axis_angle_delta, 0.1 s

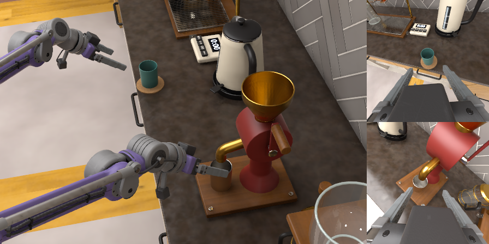R 478 -296 163, 66 -24 -71, -12 -97 22, 80. L 699 181 157, 64 -30 -71, -43 -90 0, 80. Camera -265 -761 1204, 57 41 -71, 55 -83 -4

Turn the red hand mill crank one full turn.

right position: -0.9 -1.4 3.0; rotation: -0.81 0.24 0.54 9.2
left position: 0.0 0.0 0.0; rotation: 0.15 0.99 0.05 0.1
